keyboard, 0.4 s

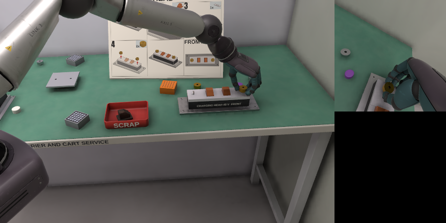R 218 508 812, 3 99 12, 100 -2 -9, 17, tips 14 31 124, 21 63 125, 4 63 125, -13 58 121, -27 60 110. Base. Camera 572, -2 59 81, 100 4 0

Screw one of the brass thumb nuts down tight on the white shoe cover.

> e17 x16 thumb 1 5 -3 index 0 -4 -2 middle -1 -3 -2
